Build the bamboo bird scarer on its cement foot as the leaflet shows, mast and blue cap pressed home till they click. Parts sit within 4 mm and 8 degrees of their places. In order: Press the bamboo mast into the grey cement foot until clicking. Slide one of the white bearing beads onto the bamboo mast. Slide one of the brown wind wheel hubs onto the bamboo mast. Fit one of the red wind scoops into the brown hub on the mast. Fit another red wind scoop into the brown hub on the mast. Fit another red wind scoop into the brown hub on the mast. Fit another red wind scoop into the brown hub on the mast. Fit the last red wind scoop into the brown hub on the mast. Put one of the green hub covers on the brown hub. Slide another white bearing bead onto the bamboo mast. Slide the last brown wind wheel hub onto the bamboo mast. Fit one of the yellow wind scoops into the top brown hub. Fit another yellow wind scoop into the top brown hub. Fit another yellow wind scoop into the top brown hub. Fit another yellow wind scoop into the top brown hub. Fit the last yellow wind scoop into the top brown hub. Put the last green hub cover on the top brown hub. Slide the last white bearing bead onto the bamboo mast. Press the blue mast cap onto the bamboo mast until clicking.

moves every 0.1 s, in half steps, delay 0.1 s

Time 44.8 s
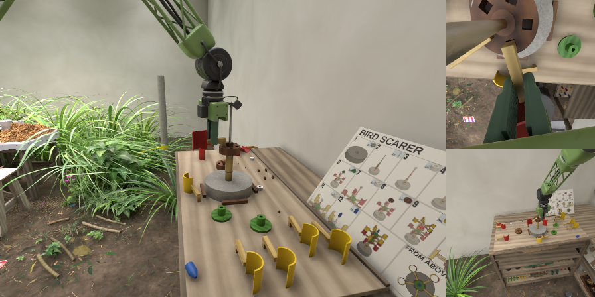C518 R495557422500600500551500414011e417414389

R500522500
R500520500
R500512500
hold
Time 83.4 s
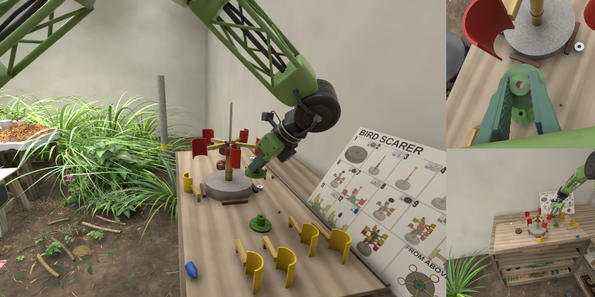C518 R529558398456580542569500572022e460448361

R583406530501494502500
R564402539500492500500
R528396551502490499500
R490400562503490501500
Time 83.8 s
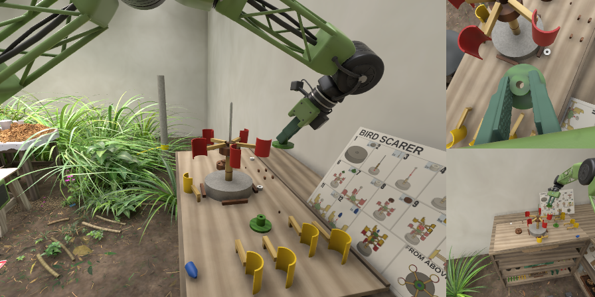C518 R544538405454580539565500576022e463454365

R447414568501490502500
R417432565500490500500
R396446561500492500500
R390456557500492500500
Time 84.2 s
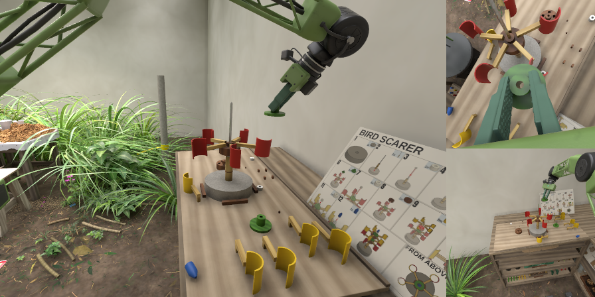C518 R532521419451579536559500580022e451440373

R393464555501492502500
R400470551501492502500
R427490538
R456506523500496500500
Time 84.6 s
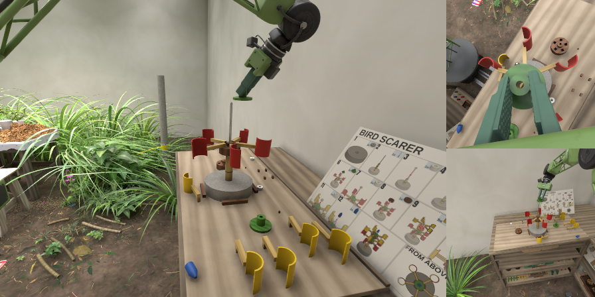C518 R509514430449579534555500584022e436426378

R483512510
R495504503
hold
hold
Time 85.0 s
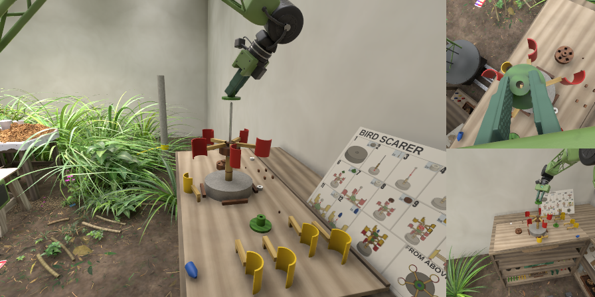C518 R506515432448579533554500584022e435425379

R502512499
R502524499
R503534501
R500540500498500501500
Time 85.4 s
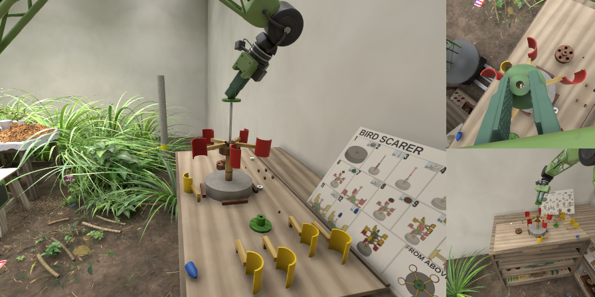C518 R506518432448579533554500584022e435426379

R500556500
R500572500
R500580500
R500580500
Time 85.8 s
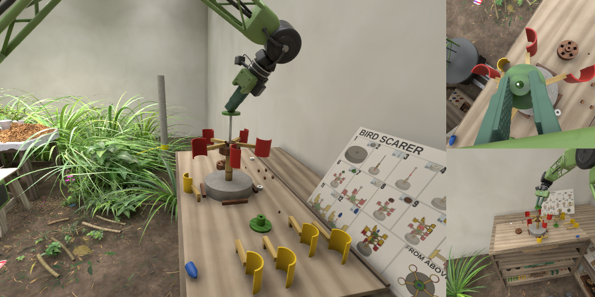C518 R506529432448579533554501584022e439430381

R500578500
R500574500
R500556500
R500534500
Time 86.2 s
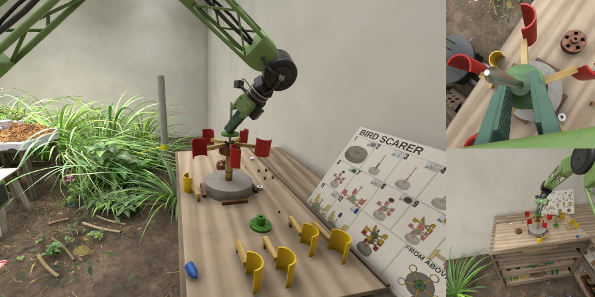C518 R506548432448579533554501584022e446437383

R500516500
hold
hold
hold
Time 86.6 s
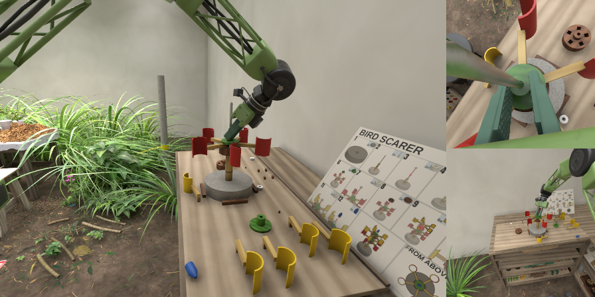C518 R506551432448579533554500584022e446438383

R500500500500500500513
hold
hold
R500500500
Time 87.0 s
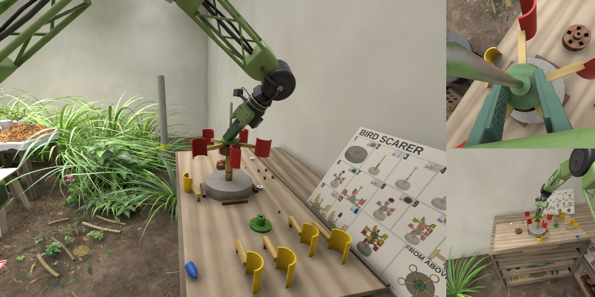C518 R506551432448579533554500584035e446438383

R502498499
R512482493
R525464488
R544440488500498500500
R559428502500494500500
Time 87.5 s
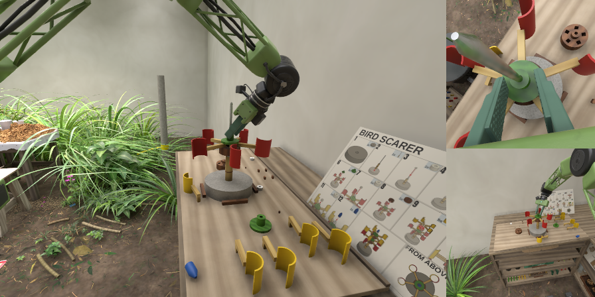C518 R510546430448579533554500584035e447438381

R562444543499486498500
R556474583499480498500
R546510607499474498500
R540536600499472498493
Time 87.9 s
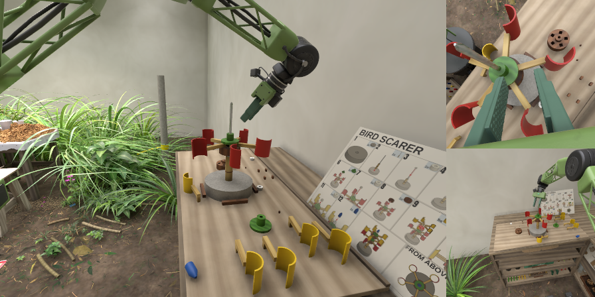C518 R522536442446580526544501590035e454451392

R542568564500470500500
R547594517501468502500
R548604467503472501500
R540600442501478502500
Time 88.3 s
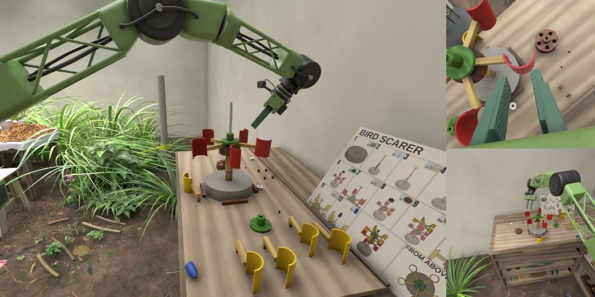C518 R532551451441580513523501597028e466474401

R532596428501480502500
R527604431501482502500
R515604443500486500500
R506600455500490500500
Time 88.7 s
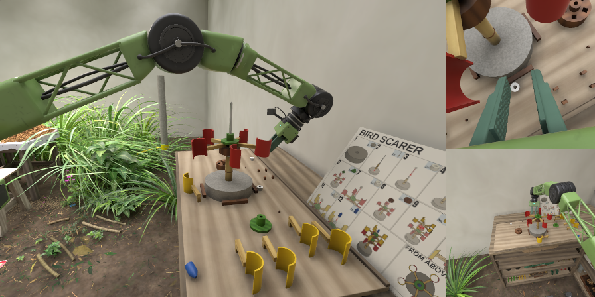C518 R538570438439579506510500600028e473484398

R495580475500494500500
R491554489500496500500
R492524498
hold
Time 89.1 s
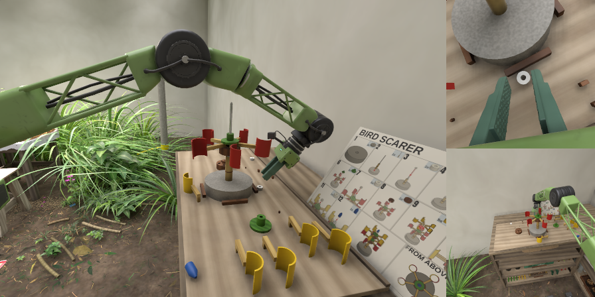C518 R537588432438579503504500600028e476491396

hold
hold
R494520501
R488538503
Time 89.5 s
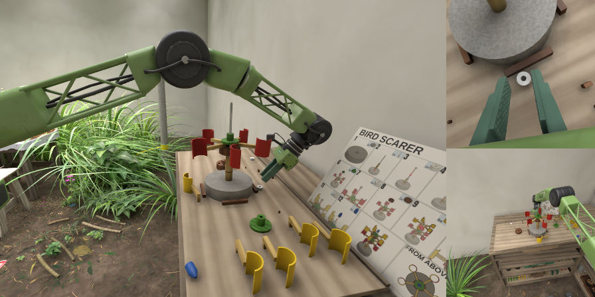C518 R537588432439579503504500600028e476491396

R485544502
R487538501
R491524501
hold
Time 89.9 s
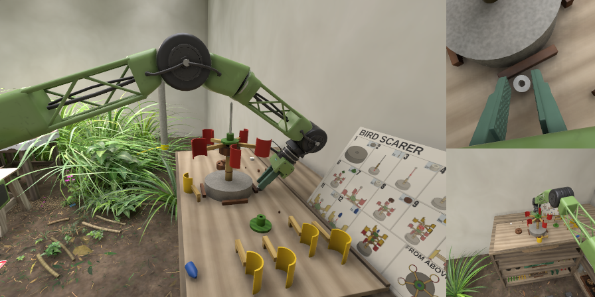C518 R534597432438579503504500600028e476493397

hold
R500500500500500500472
hold
hold
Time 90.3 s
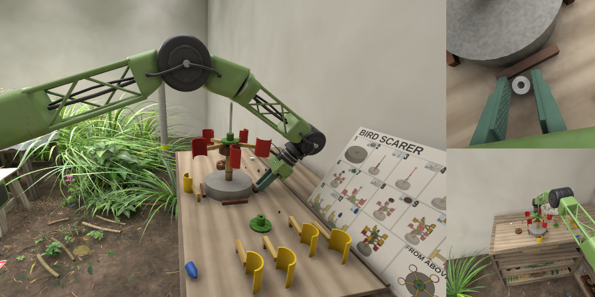C518 R534597432438579503504500600022e476493397

hold
hold
hold
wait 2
R507480500
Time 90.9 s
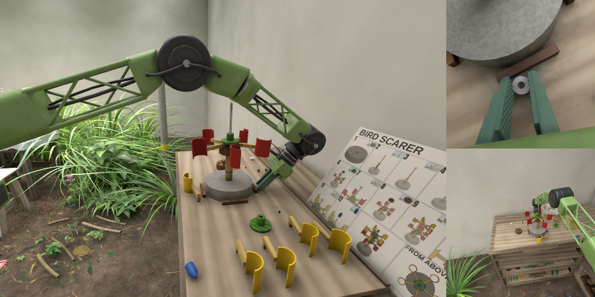C518 R534597432438579503504500600020e476493397

R513456502
R509428516
R503408533
R493394548
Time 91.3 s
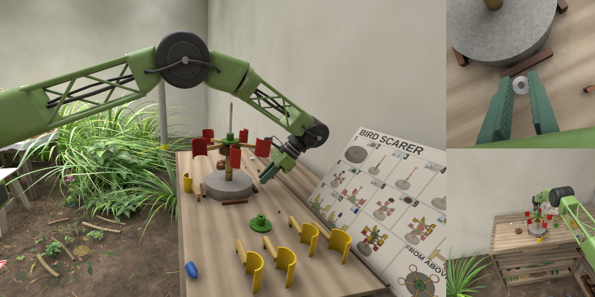C518 R536586434439579503504500600020e474488398

R487392554
R481396559
R479398563
R477398560
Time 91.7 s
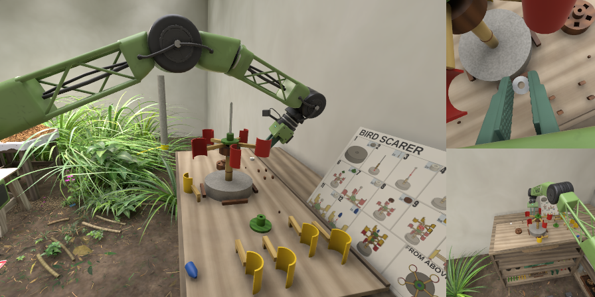C518 R533563446439579503504500600020e468480404

R474396555
R468392540
R460392523
R452394493
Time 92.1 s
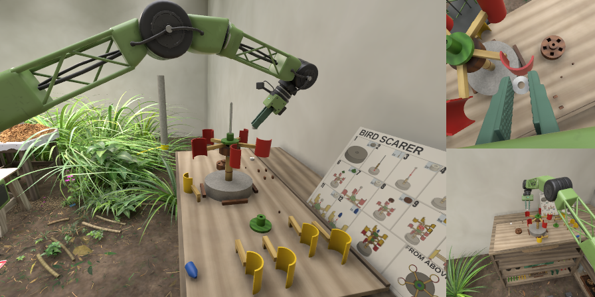C518 R527541456439579503504500600020e460469407

R446404467
R444420436
R444438417
R447454408
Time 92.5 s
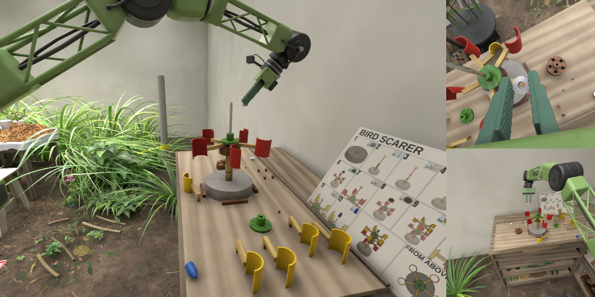C518 R515522447439579503505500600020e448447398

R451466413
R465486437
R481506463
R494512485498500501500
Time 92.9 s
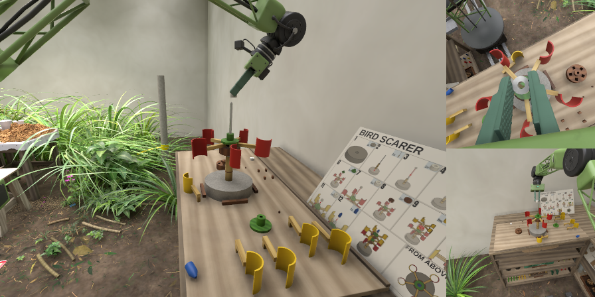C518 R506516432439579503505499600020e441435390

hold
hold
hold
R500512500
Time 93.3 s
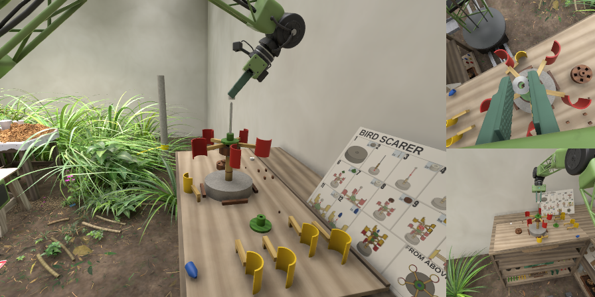C518 R505517430438579503505500600020e441435389

R498524501
R500536500
R500544500
R500560500
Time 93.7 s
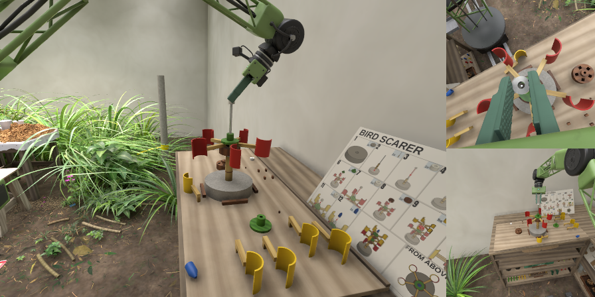C518 R505522430438579503505500600020e442436390

R501574502
R501580502
R500576500
R500556500
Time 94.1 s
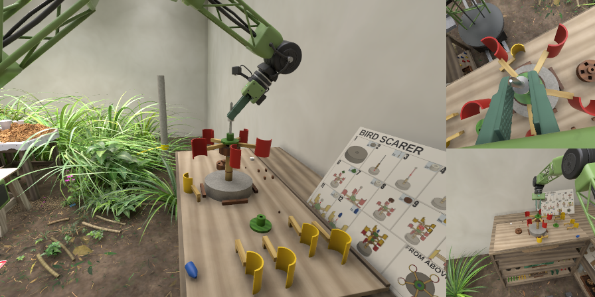C518 R505539431438578503505500600020e447442392

R500538500
R500518500
hold
hold
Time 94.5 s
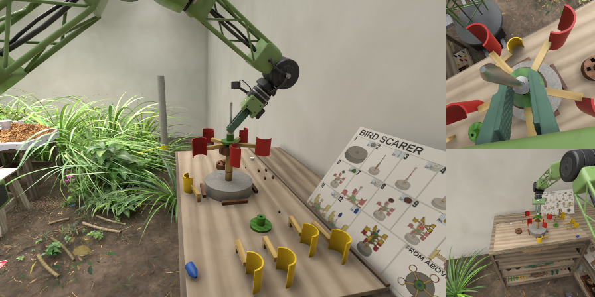C518 R505545431438579503505500600020e448443392

hold
R500500500502500499510
R500500500502500499507
hold
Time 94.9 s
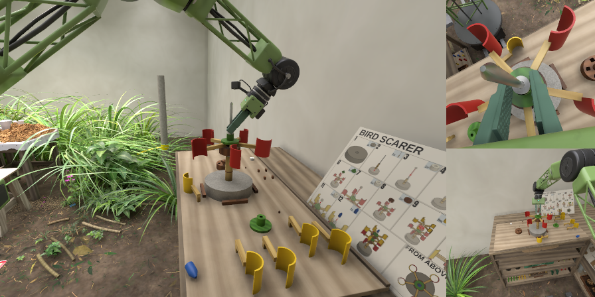C518 R505546430438579503505499600030e448443392

R500500500
R506492499
R518476499
R536452502499500498500
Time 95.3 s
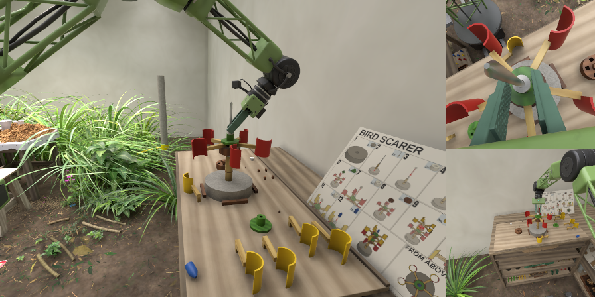C518 R507543430439579503505499600028e448443392

R552428509500500496500
R547416528500500488500
R530416555501498478500
R504436581501496469500
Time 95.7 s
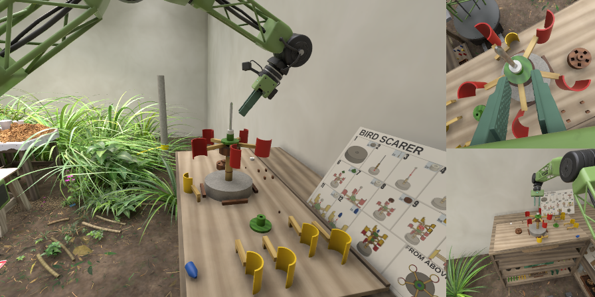C518 R516527437446584503504499600028e447443394

R485470597501494462500
R475514600500494461507
R473554592499494463500
R478584578501496469500
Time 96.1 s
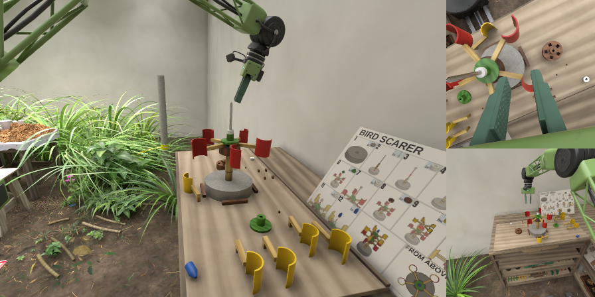C518 R512528457470595501499499600035e433434404

R481598567501496474500
R484606556500496477500
R486610552500498479500
R488610547501498481500
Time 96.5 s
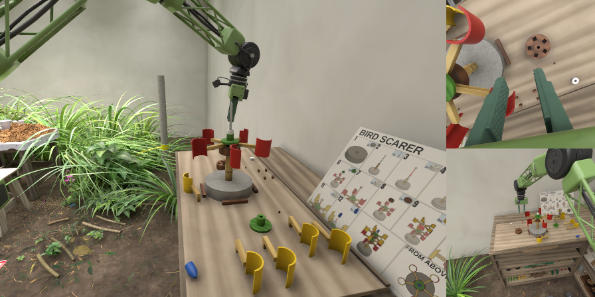C518 R508550470487599500496499600035e430436414

R489612544499498482500
R490612538500498484500
R492610530500498488500
R492590518499498491500
